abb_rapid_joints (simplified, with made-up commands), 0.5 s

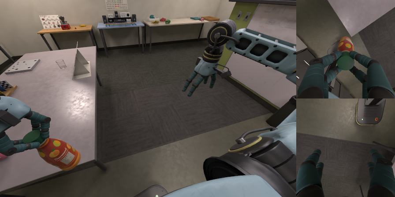R joints 12 103 4 112 -72 100 113, 374 -414 1115, 0 0 -100, 0 100 0, 112, tips 19 -66 131, 19 66 131, -19 66 131, -19 -66 131. L joints 109 55 -81 118 -68 106 26, 376 186 1147, -1 0 -100, 74 -67 -1, 16, tips 19 16 130, 19 -16 130, -19 -13 129, -19 12 130. Torso joints 722. Base. Camera 128 -36 1425, 64 -31 -71, -43 -90 0
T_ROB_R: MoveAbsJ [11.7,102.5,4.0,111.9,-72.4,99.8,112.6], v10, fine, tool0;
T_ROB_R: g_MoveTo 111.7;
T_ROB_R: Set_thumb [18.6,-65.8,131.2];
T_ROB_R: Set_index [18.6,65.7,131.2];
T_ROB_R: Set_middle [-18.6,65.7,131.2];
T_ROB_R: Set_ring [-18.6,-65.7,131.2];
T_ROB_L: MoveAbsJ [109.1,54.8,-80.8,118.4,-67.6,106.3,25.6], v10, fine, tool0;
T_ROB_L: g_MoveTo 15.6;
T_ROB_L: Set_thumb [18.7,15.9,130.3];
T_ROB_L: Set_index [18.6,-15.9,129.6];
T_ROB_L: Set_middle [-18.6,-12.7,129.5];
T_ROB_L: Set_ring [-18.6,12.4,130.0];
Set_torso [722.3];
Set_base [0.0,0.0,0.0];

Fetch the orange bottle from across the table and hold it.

T_ROB_R: MoveAbsJ [12.1,102.3,3.7,112.0,-72.5,99.9,112.6], v100, fine, tool0;
T_ROB_L: MoveAbsJ [109.3,54.7,-80.7,118.3,-67.5,106.5,25.7], v60, fine, tool0;
T_ROB_L: g_MoveTo 0.4;
T_ROB_L: Set_thumb [17.2,-8.9,117.3];
T_ROB_L: Set_index [22.6,21.0,102.7];
T_ROB_L: Set_middle [-13.6,14.3,114.5];
T_ROB_L: Set_ring [-13.6,-15.6,113.8];
Set_base [-34.2,14.1,-1.6];
